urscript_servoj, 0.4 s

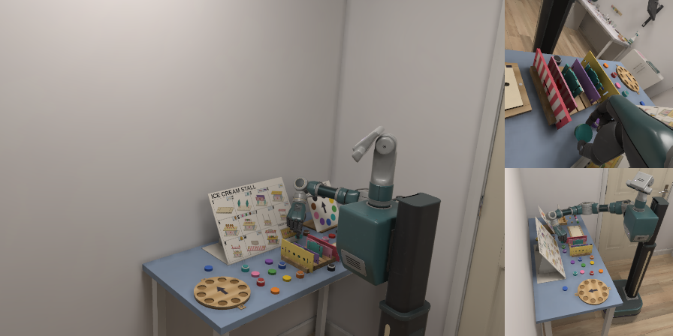R joints 73 29 -69 57 107 -102 -101, 575 -125 57, -1 0 -100, -66 75 1, 16, tips 15 24 124, 15 66 125, 7 44 69, -10 40 61, -21 40 55. Torso joints 626. Base. Camera -872 1117 910, 79 -54 -28, -55 -83 4
servoj([1.2817, 0.4999, -1.2061, 0.9973, 1.8743, -1.7770, -1.7602])
rq_move(213)
set_thumb([0.015, 0.024, 0.124])
set_index([0.015, 0.066, 0.125])
set_middle([0.007, 0.044, 0.069])
set_ring([-0.010, 0.040, 0.061])
set_little([-0.021, 0.040, 0.055])
set_torso([0.626])
set_base([0.000, 0.000, 0.0000])

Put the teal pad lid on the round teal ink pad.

servoj([1.3256, 0.3278, -1.2193, 0.9459, 1.8810, -1.6786, -1.5743])
rq_move(252)
set_thumb([0.016, 0.038, 0.121])
set_index([0.017, 0.052, 0.121])
set_middle([0.007, 0.044, 0.065])
set_ring([-0.010, 0.041, 0.057])
set_little([-0.021, 0.041, 0.052])
set_base([0.000, 0.000, 0.0002])
